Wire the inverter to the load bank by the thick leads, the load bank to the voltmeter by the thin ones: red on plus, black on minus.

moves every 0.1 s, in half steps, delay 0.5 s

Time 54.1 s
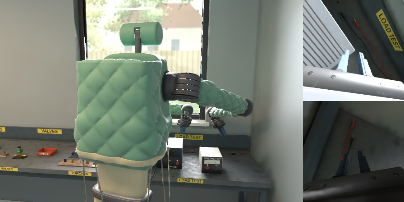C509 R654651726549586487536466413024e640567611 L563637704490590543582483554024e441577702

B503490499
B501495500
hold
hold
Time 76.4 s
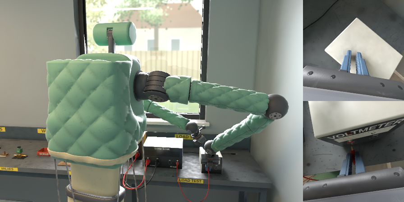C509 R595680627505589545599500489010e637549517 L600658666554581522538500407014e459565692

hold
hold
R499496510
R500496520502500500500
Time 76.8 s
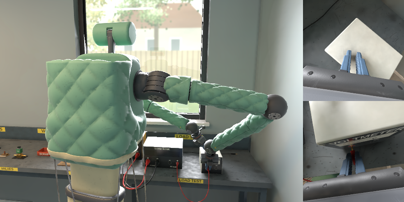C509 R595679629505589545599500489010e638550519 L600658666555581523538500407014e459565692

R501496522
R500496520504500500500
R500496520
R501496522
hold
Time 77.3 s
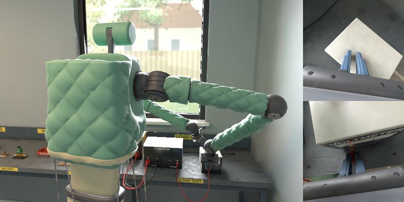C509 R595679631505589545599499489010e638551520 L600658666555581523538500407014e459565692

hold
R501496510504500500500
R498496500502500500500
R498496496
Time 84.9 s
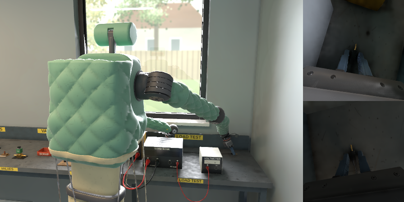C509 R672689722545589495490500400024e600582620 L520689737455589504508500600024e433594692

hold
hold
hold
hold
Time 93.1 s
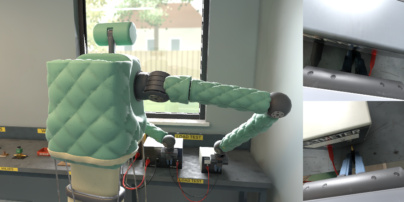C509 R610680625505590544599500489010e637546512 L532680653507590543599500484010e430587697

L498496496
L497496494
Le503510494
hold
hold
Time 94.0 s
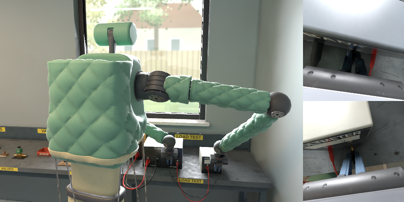C509 R610680626505590544599500489010e637546512 L532680653506590544599500485010e430589696

L498496498
L497490494
L497482488
L500470480500502500500
L506460471500504498490
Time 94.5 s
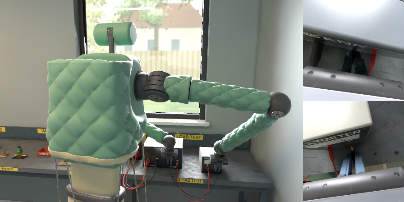C509 R610680625505590544599500489010e637546511 L532680653506590544599500485020e430589696

L526454467500510498500
L548452464502518498500
L574456467504528498500
L596458474503534496500
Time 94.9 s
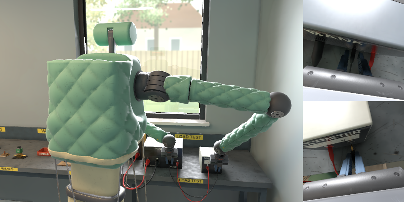C509 R610680625505590544599500489010e637546511 L532677651506590544599501485024e431587696

L607456489503540496500e567462486
L607454503505544495500e557454491
L603452520505546493500
L597452536505546493500
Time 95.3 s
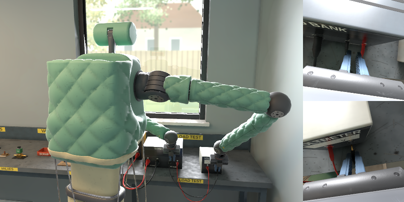C509 R610680625505590544599500489010e637546511 L538669645511589544597499477014e437584696

L595456553505546493500
L588466560505544495500
L584478564505544495500
L579490565505540495500
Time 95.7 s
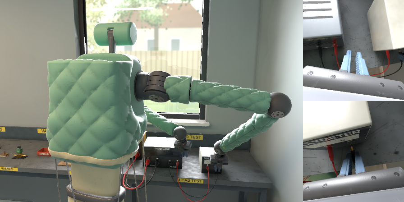C509 R610680625505590544599500489010e637546512 L561660642526587541586498449014e451574693

L564508559505534495500
L546520545503526496500
L527524527502516498500
L509524511502508498500
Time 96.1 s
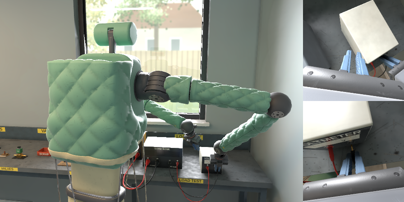C509 R610680625505590544599500489010e637546511 L586651654544584531560498420014e458559695

L500518502
L496510500
L496502500
hold
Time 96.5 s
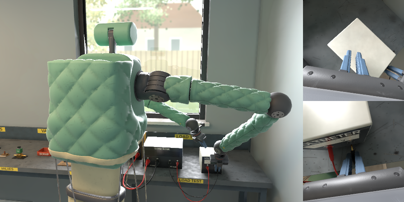C509 R610680625505590544599500489010e637546511 L599654665552582523540500408014e462557693

hold
hold
L498502498
L498508498
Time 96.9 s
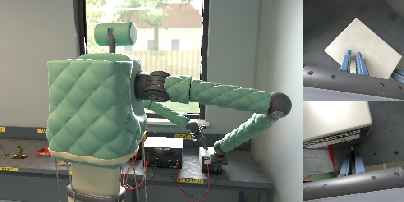C509 R610680625505590544599500489010e637546511 L600658666553582522538500408014e462559692

L496514499
L496518499
hold
L496520499
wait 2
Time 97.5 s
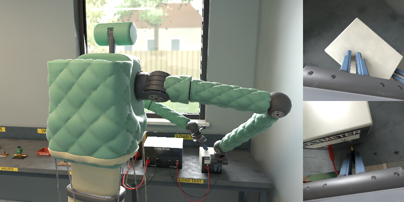C509 R610679625505590544599500489010e637546511 L600658666553581522538500408013e462560692

R499496504502498500500
R501496510 L496524499
R501496512500500500500 L496526499
R499496512
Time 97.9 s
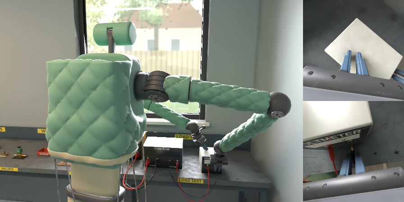C509 R610680625505590544599500489010e637546512 L600658666554581523538500408013e462561692

hold
L496528499
R500496502
hold
hold
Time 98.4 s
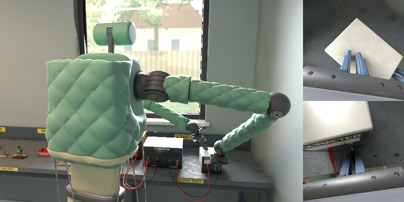C509 R610679627505589545599500489010e637547513 L600658666554581523538500408013e462561692

R499496510502500500500
R500496518
R501496522504500500500
R501496522
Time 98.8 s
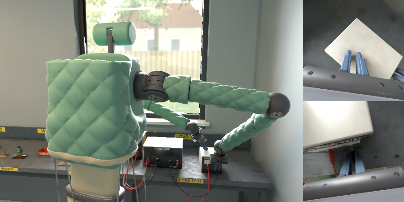C509 R610679628505590544599500489010e637547513 L600658666554581523538500408013e462561692

R501496522
R501496522
R500496520506500499500
hold
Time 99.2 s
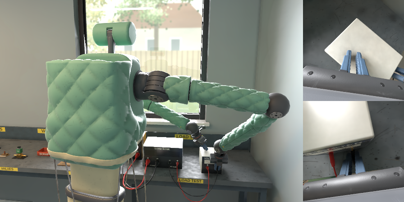C509 R610680630505589545599500489010e637548515 L600658666554581523538500408013e462561692

hold
R499496508504500498500
R498496500500500498500
R498496496
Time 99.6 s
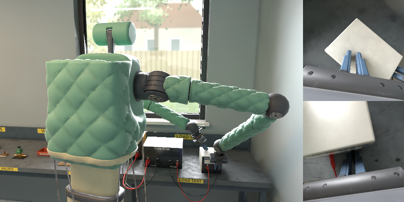C509 R610680631505589545599500489010e637548516 L600658666554581523538500408013e462561692

R498496496
R498496496 L496528500499500504500
hold
hold
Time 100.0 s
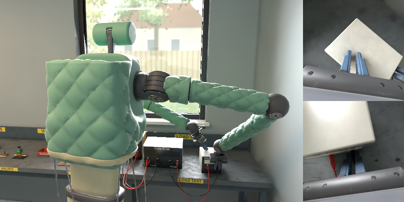C509 R610680631505589544599500489010e637548516 L600658666554581523538500408013e462561692

R498496498
hold
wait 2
R498496496500500500514
hold
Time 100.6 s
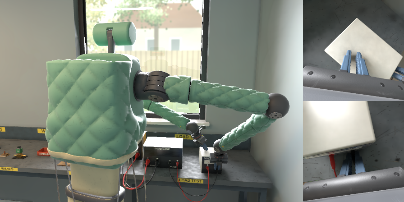C509 R610680631505589544599500489010e637548515 L600658666554581522538500408013e462561692

hold
hold
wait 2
R498496500 L496524499
R497488494 L498518498
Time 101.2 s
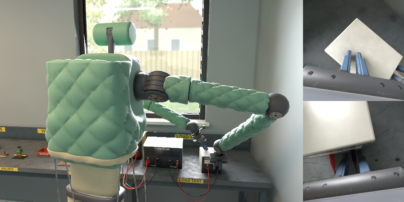C509 R610679630505589544599500489024e637548515 L600658666554581523538500408013e462561692

R494478487 L496504497
R493464477 L491484495
R488452469500500500526 L481462490500500502536
R480444466 L464442484500500500500
R472442467500498502500 L442436475
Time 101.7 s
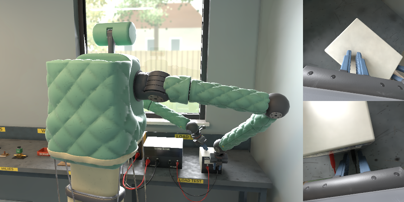C509 R610679630505589544599500489024e637547514 L600658666554581522538500408013e462560692

R464446472 L421442467
R461448477 L411446463
R459448477 L409450461
R457448475 L411452463
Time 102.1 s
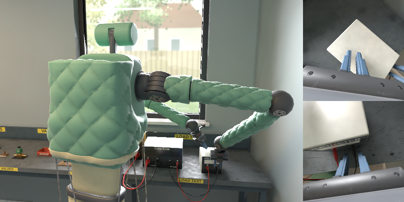C509 R609669625505589544599500489041e636541505 L597651665553582522538500408035e459555695

R456450473 L421458465
R461456477 L438466471
R468466482500502498500 L457478479
R478478487 L474488489
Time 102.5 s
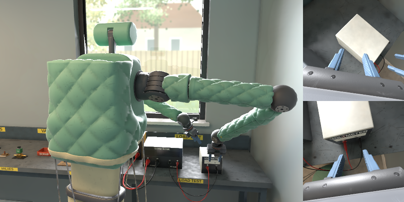C509 R601657619504589545599501490050e634536497 L578639657553582522538500408049e447547703

R489490495 L489496495
hold
hold
hold
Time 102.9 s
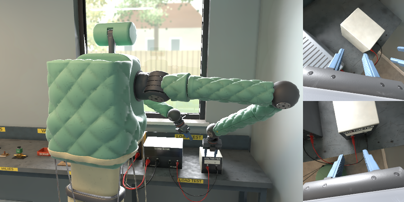C509 R593648614505590544599500489050e632532492 L565632651553582522538500408049e438543707

L496496499
hold
hold
hold
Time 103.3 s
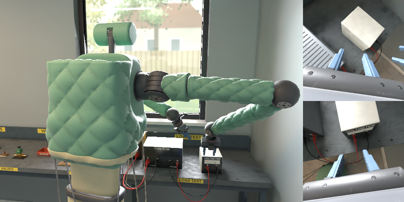C509 R592647614505590544599500489050e632531491 L564632651553582522538500408049e438543707

hold
hold
hold
hold
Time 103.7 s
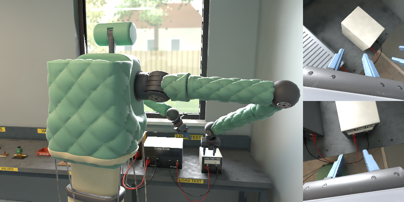C509 R592647614505590544599500489050e632531491 L564631651553582522538500408049e437542707

hold
hold
hold
hold
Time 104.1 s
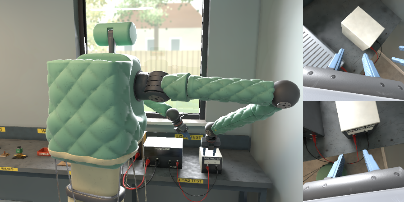C509 R592647614505590544599500489050e632531491 L564631651553582522538500408049e437542707

hold
hold
hold
hold
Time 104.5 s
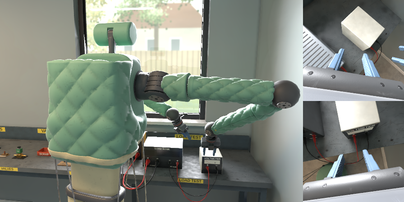C509 R592647614505590544599500489050e632531491 L564631651553582522538500408049e437542707

done
